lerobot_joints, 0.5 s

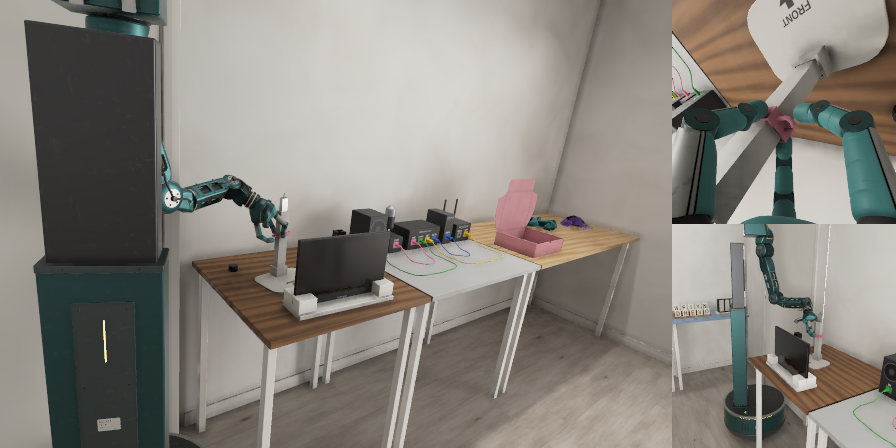R joints 45 12 84 -55 -62 -81, 367 -430 946, 27 -49 -83, 55 79 -28, 33, tips 0 -27 152, 17 10 150, -24 14 152. Torso joints 817. Base. Camera -1034 -208 1408, 92 -29 -27, -27 -96 11
{"j1.pos": 44.8, "j2.pos": 12.4, "j3.pos": 83.5, "j4.pos": -55.2, "j5.pos": -62.3, "j6.pos": -81.0, "grip.pos": 22, "thumb_x.pos": 0.0, "thumb_y.pos": -27.0, "thumb_z.pos": 151.9, "index_x.pos": 17.2, "index_y.pos": 9.9, "index_z.pos": 150.0, "middle_x.pos": -23.9, "middle_y.pos": 13.8, "middle_z.pos": 151.9, "t1.pos": 817.3, "forward.pos": 0.0, "left.pos": 0.0, "turn_left.pos": 0.0}

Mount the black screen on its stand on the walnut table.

{"j1.pos": 44.8, "j2.pos": 12.3, "j3.pos": 84.2, "j4.pos": -54.9, "j5.pos": -62.7, "j6.pos": -81.6, "grip.pos": 12, "thumb_x.pos": 0.0, "thumb_y.pos": -21.5, "thumb_z.pos": 150.5, "index_x.pos": 17.4, "index_y.pos": 10.2, "index_z.pos": 150.0, "middle_x.pos": -18.5, "middle_y.pos": 9.6, "middle_z.pos": 149.9, "t1.pos": 796.6, "forward.pos": 0.0, "left.pos": 0.0, "turn_left.pos": 0.0}
